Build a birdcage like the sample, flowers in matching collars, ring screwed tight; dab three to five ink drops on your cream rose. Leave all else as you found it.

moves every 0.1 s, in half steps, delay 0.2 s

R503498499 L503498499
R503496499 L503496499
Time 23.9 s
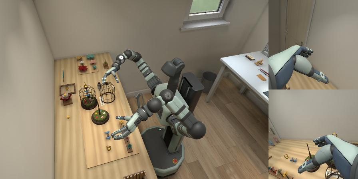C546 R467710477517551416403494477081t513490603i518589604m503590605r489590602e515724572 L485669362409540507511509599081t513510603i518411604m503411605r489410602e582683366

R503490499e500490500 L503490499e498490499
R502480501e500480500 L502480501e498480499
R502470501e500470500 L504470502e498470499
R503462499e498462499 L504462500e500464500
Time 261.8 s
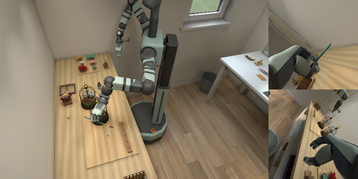C546 R475739599499600493488493401037t513515604i520564605m505565605r492534555e504637659 L448719400481590462524542588000t515470590i516455592m505462554r492465549e527680435

hold
hold
hold
L504496517503504502500
L505494529507506504500
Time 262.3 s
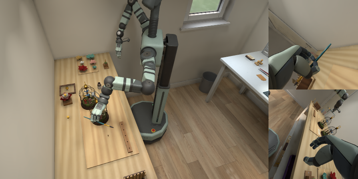C546 R475739599499600493488493401037t513515604i520564605m505565605r492534555e504637659 L448719400481590462524542588000t515470590i516455592m505462554r492465549e527680435

L504490534507506504500e502488501
L503488535508508503500e503480502
L502492537509508504500e508476503
L502492537509508504500e508476503
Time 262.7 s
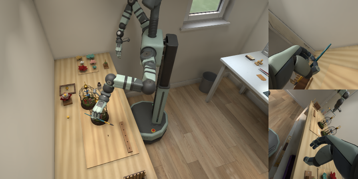C546 R475739599499600493488493401037t513515604i520564605m505565605r492534555e504637659 L448718406477591467526539588000t515470590i516455592m505462554r492465549e528679435

L502490537508508505500e511480502
L502488556513512506500e511482502
L505484581521518509500
L506482597524522511500
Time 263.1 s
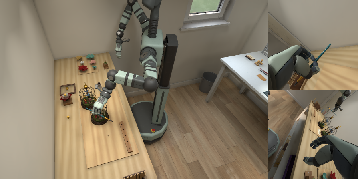C546 R475739599499600493488493401037t513515604i520564605m505565605r492534555e504637659 L448717414472593475531533589000t515470590i516455592m505462554r492465549e530674435

L506480601526522512500
L504484600526524512500
L501488598526524512500
L498492599528524511500e515494503
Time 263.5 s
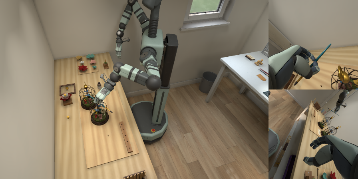C546 R475739599499600493488493401037t513515604i520564605m505565605r492534555e504637659 L448713435462592497543521588000t515470590i516455592m505462554r492465549e534671435

L495496599528524511500t501497499i501505497r500499499e513494501
L491504599528526511500
L486510598530526512500e507516497
L485514597532528513500e505528496
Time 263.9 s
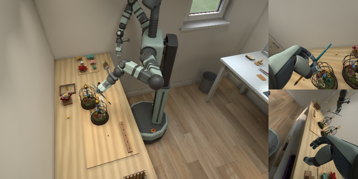C546 R475739599499600493488493401037t513515604i520564605m505565605r492534555e504637659 L447712457456587523557508582000t515470590i516455592m505462554r492465548e538670436

L483516596534530514500e507526497
L482518598535530516500
L482520598539532518500
L479520599541534522500
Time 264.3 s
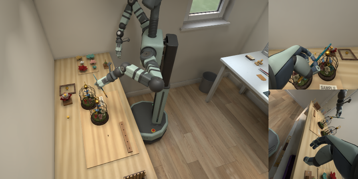C546 R475739599499600493488493401037t513515604i520564605m505565605r492534555e504637659 L443715479456573552573496568000t515470590i517456591m505462554r492464548e539675435

L477520595544534524500
L477520595547534523500
L475522594548536526500
L476522592548534526500
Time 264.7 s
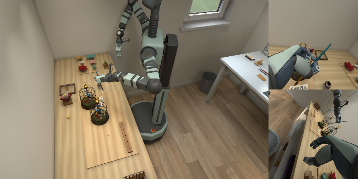C546 R475739599499600493488493401037t513515604i520564605m505565605r492534555e504637659 L438718502464546581589491545000t515470590i517456591m505462554r492464548e537679435

L479520589546532525500
L485516571535526520500
L490510548525518513500
L495502526515508507500
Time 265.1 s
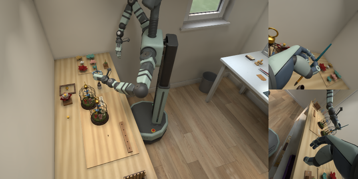C546 R475739599499600493488493401037t513515604i520564605m505565605r492534555e504637659 L434722522482511598598497518000t515470590i517456591m505462554r492464548e518689436

hold
L503498502
hold
hold
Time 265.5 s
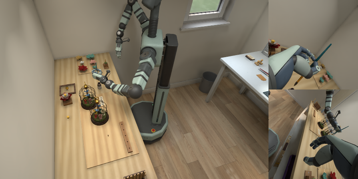C546 R475739599499600493488493401037t513515604i520564605m505565605r492534555e504637659 L433723527487501599599500513000t515470590i517456591m505462554r492464548e509694439

hold
hold
L500498500
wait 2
L501508506
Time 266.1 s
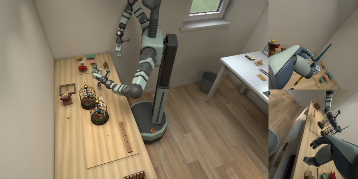C546 R475739599499600493488493401037t513515604i520564605m505565605r492534555e504637659 L433723527487502599599500513000t515470590i517456591m505462554r492464548e509694439

L500520512e490522508
L500530519e484526511
L500538519
L500536512501500503500
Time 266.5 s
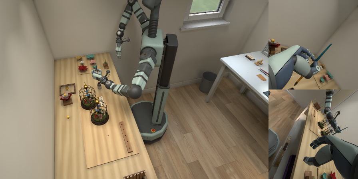C546 R475739599499600493488493401037t513515604i520564605m505565605r492534555e504637659 L432725528487502599599500513000t515470590i517456591m505462554r492464548e508696440

L501534506
L503532502
L503532502
L502530501
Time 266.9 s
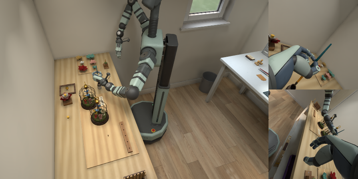C546 R475739599499600493488493401037t513515604i520564605m505565605r492534555e504637659 L432733530487501599599501513000t515470590i517456591m505462554r492464548e504701443

L502532501
L503530499
L503526499
L503516502
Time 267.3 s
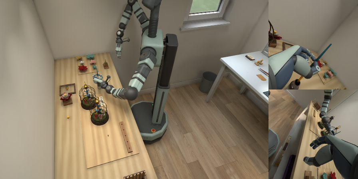C546 R475739599499600493488493401037t513515604i520564605m505565605r492534555e504637659 L432740530487501599599501513000t515470590i517456591m505462554r492464548e502705445

L502502501
L502482501
L502466501
L502456501
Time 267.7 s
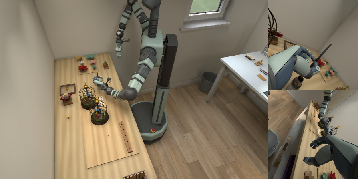C546 R475739599499600493488493401037t513515604i520564605m505565605r492534555e504637659 L432744530487501599599501513000t515470590i517456591m505462554r492464548e501707446

L502450501
L504450500
L502454501
L502466501
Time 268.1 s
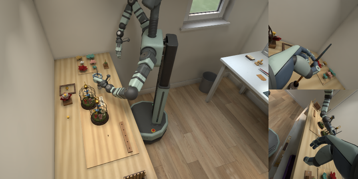C546 R475739599499600493488493401037t513515604i520564605m505565605r492534555e504637659 L432735530487501599599501513000t515470590i517456591m505462554r492464548e503702443

L502478501
L502488501
hold
hold
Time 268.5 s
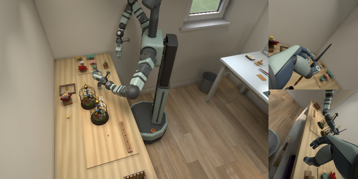C546 R475739599499600493488493401037t513515604i520564605m505565605r492534555e504637659 L432728530487501599599501513000t515470590i517456591m505462554r492464548e505699442

hold
hold
L504500500
hold
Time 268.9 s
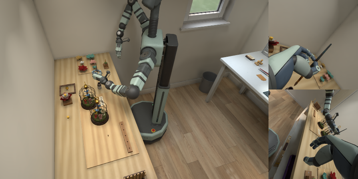C546 R475739599499600493488493401037t513515604i520564605m505565605r492534555e504637659 L432727530487501599599501513000t515470590i517456591m505462554r492464548e505698441

hold
hold
L508494491499500502500
L515490476
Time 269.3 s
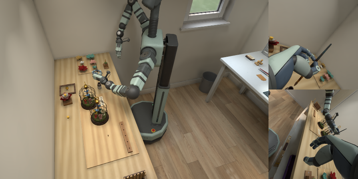C546 R475739599499600493488493401037t513515604i520564605m505565605r492534555e504637659 L432728530487501599599501513000t515470590i517456591m505462554r492464548e505698441

L526482452498500506500
L535474435498500511500
L543470423500500512500
L545470419500502512500
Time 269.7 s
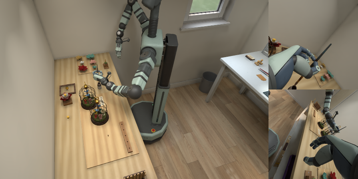C546 R475739599499600493488493401037t513515604i520564605m505565605r492534555e504637659 L435726525487502599599503513000t515470590i517456591m505462554r492464548e510695439

L544470417500502512500
L541468417499500513500
L543468418499500513500e551462495
L544468417500502512500
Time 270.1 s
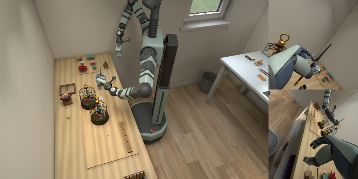C546 R475739599499600493488493401037t513515604i520564605m505565605r492534555e504637659 L444720507487501599599512512000t515470590i517456591m505462554r492464548e525686435

L544470417500502512500
L543468418499500513500
L543470418500500512500
L543470418500500512500t501496498i500503498
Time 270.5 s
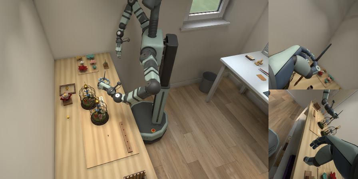C546 R475739599499600493488493401037t513515604i520564605m505565605r492534555e503637659 L453713488488501599597521512000t515470590i517456591m505462554r492464548e536678435

L544468417500500512500e519498500
L543468418501500513500e513510499
L543472423500502512500e524528504
L539474428500502512500e529546502
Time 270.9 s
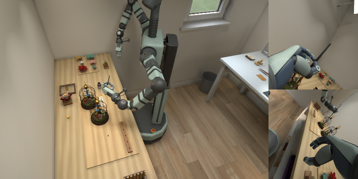C546 R475739599499600493488493401037t513515604i520564605m505565605r492534555e503637659 L462707470487501599595529512000t516470590i516456591m505462554r492464548e543676436

L528490442501500510500e522556500
L514508464500500507500e507556504
L501518484e498544503
L493518496e494528501
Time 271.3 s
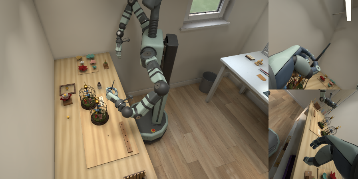C546 R475739599499600493488493401037t513515604i520564605m505565605r492534555e503637659 L470702454488500599592537511000t516470590i516456591m505462554r492464548e548684436

L496510502e497514501
L501502503
hold
hold
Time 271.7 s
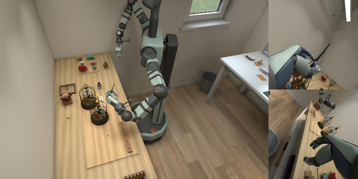C546 R475739599499600493488493401037t513515604i520564605m505565605r492534555e503637659 L469706451488500599592538511000t516470590i516456591m505462554r492464548e548691436

L501502503499500502500
L498506506497500505500
L496510509496498509500e499514502
L495514511494498513500e496520502
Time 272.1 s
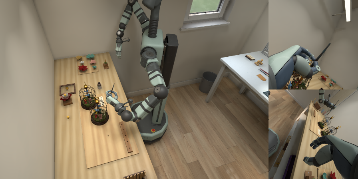C546 R475739599499600493488493401037t513515604i520564605m505565605r492534555e504637659 L469706451488501599592538511000t516470590i516456591m505462554r492464548e548691436

L493520510495500511500e501528503
L491526506497500505500e498532506
L492528502
L491530499
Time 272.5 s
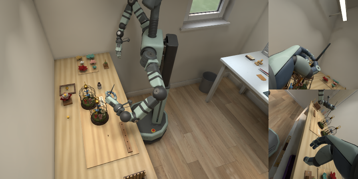C546 R475739599499600493488493401037t513515604i520564605m505565605r492534555e504637659 L467710453487503599588546510000t516470590i516456591m505462554r492464548e547696437

L491528499
L491526499
L494520498
L497512501
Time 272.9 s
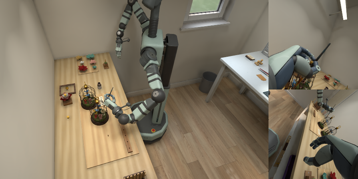C546 R475739599499600493488493401037t513515604i520564605m505565605r492534555e503637659 L465717453487503599588546510000t516470590i516456591m505462554r492464548e546702438

hold
Lt499496498
L502498501
hold
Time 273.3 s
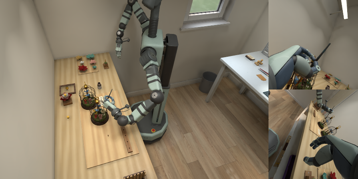C546 R475739599499600493488493401037t513515604i520564605m505565605r492534555e503637659 L464720452487503599588546510000t516470590i516456591m505462554r492464548e545705439

hold
L505500503
L507504504
L509508508
